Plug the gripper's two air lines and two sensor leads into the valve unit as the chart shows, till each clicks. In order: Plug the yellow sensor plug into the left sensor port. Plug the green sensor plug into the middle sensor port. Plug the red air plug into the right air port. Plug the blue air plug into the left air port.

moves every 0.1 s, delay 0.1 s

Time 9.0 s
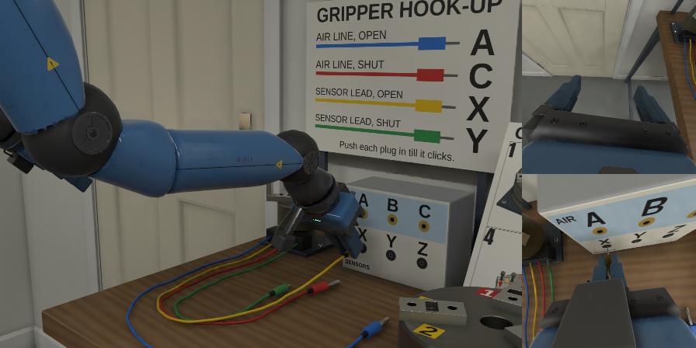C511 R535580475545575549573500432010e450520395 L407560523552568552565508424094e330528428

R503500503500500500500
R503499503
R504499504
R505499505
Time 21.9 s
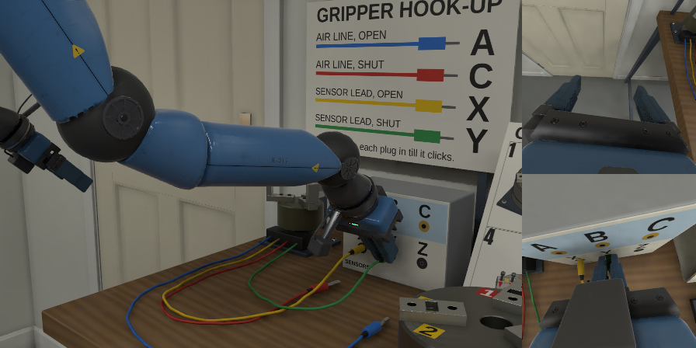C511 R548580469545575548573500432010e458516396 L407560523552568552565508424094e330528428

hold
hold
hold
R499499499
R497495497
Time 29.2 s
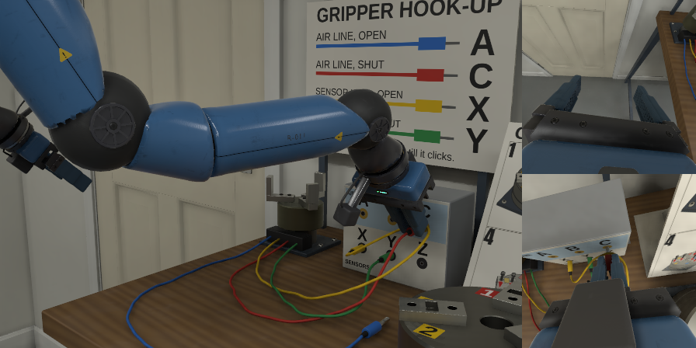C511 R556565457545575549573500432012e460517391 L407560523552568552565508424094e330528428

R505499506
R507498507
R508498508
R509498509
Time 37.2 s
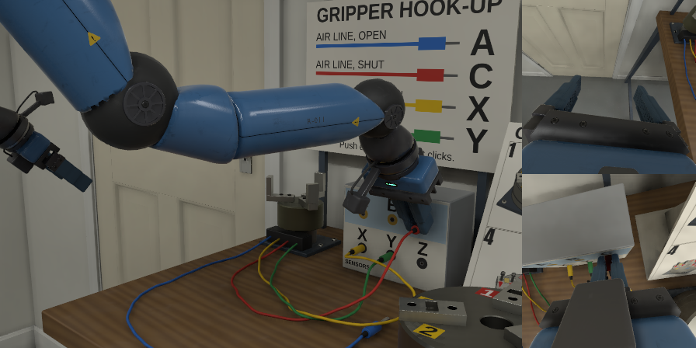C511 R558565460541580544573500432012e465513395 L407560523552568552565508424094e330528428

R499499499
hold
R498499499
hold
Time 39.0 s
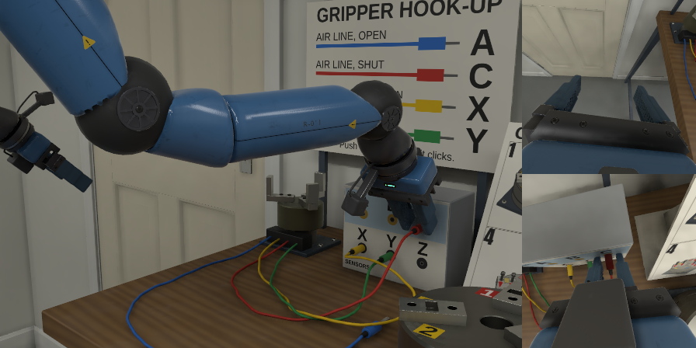C511 R558565459542579545573500432026e463514394 L407560523552568552565508424094e330528428

R481485476
R475490466501500499500
R472497460
R471502459501499499500
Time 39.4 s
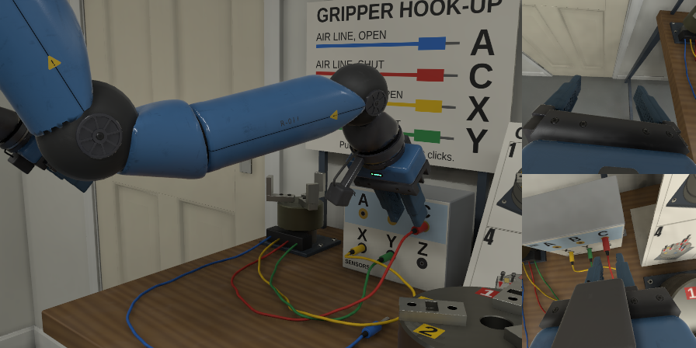C511 R548559447543578545573500432026e450523383 L407560523552568552565508424094e330528428

R471508459502499498500
R472513460502499498500
R473518462502500499500
R476521466501500499500
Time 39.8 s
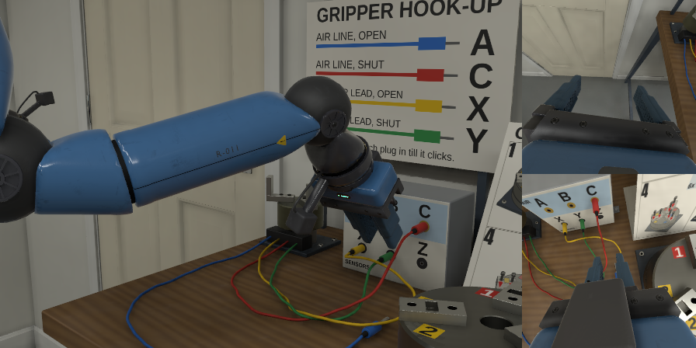C511 R535563429544576548574500433026e433528373 L407560523552568552565508424094e330528428

R482520474
R488516482
R492512488500500500500
R495508493
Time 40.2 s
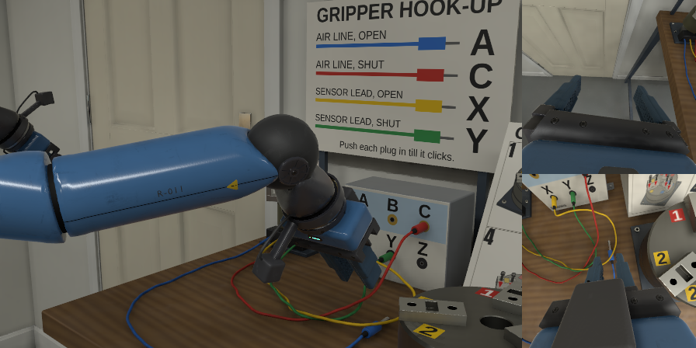C511 R528570419545575548574499433026e425528370 L407560523552568552565508424094e330528428

R497504497
R499501499
hold
hold
R500500500
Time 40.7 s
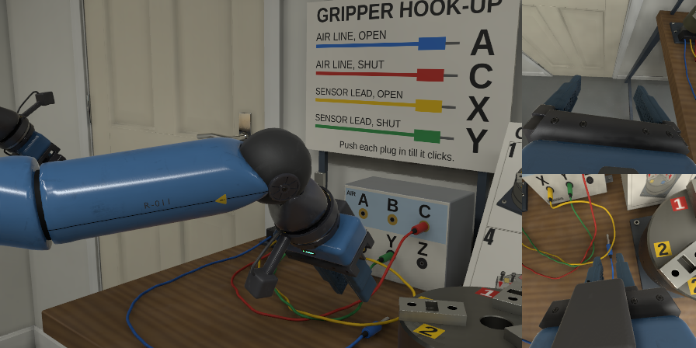C511 R527573417545575549574500433026e423529370 L407560523552568552565508424094e330528428

hold
hold
R500500501
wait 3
R500508499497500503500
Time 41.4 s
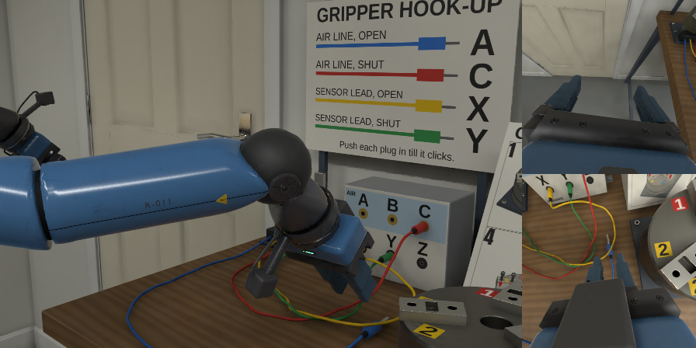C511 R527573418545575549574500433026e423529370 L407560523552568552565508424094e330528428

R499517499493501507500
R498519499490501509500
R498518499489501511500
R498519499489501511500
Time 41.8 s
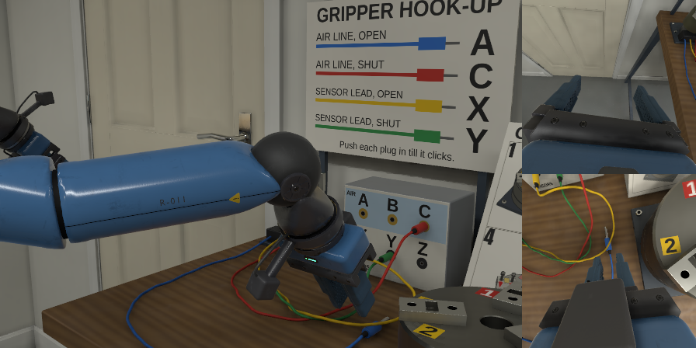C511 R527579417538583541573500432026e427528371 L407560523552568552565508424094e330528428

R499520499490501509500
R501519501494501505500
R503516504
R507511508
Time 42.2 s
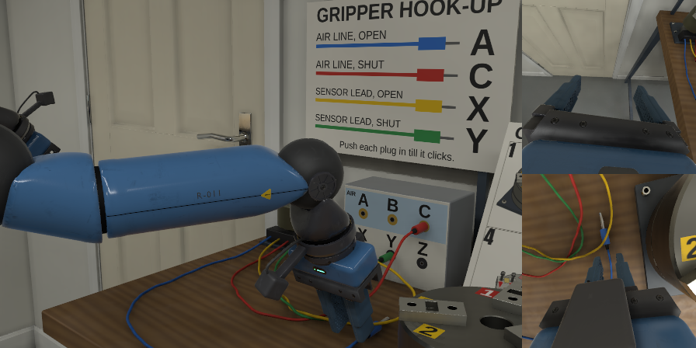C511 R527589418527592528572500431026e436527375 L407560523552568552565508424094e330528428

R511504511
R512501512
R512500513
R509500511
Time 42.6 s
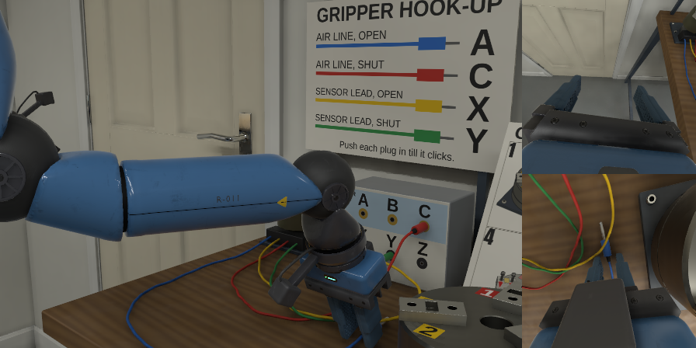C511 R531591422527592528572500431026e441526377 L407560523552568552565508424094e330528428

R507499507
R503499503
R501499501
hold
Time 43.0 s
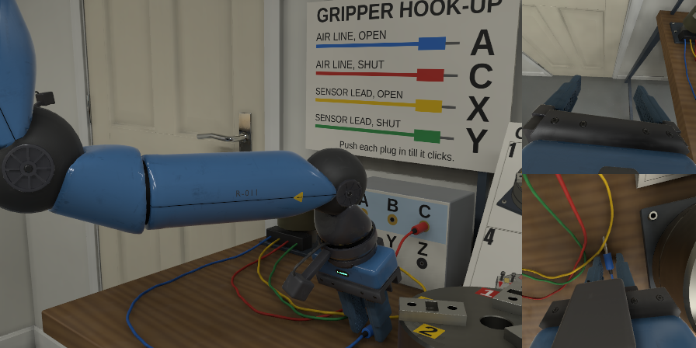C511 R534591425527592528572500431026e444525379 L407560523552568552565508424094e330528428

R500500500500500500474
hold
hold
hold
hold
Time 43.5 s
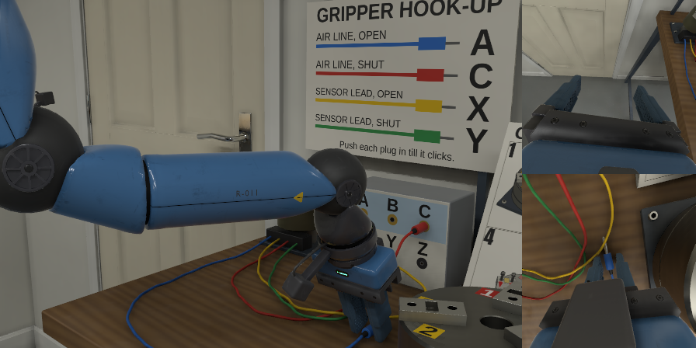C511 R534591425527592528572500431014e445525379 L407560523552568552565508424094e330528428

hold
hold
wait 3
R494499493
R487498486
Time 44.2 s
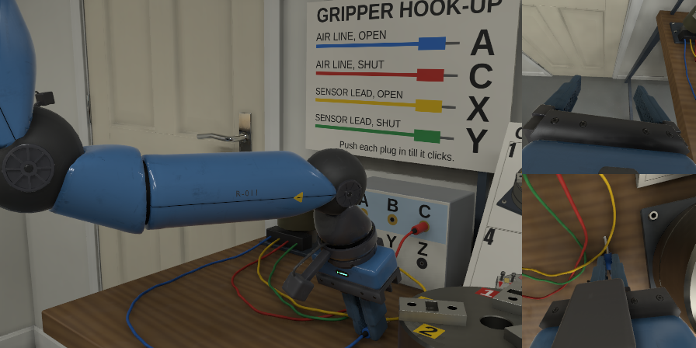C511 R533591424527592528572500431013e443525378 L407560523552568552565508424094e330528428

R483498482
R482497481
R483490486
R487483491
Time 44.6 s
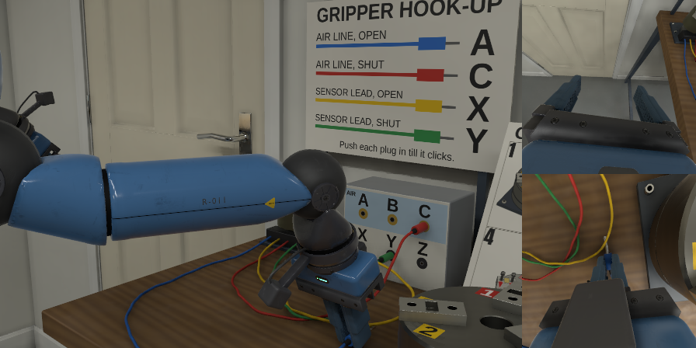C511 R525588417527592529572500431013e434527374 L407560523552568552565508424094e330528428

R492481497
R496482501
R498486502
R499491501
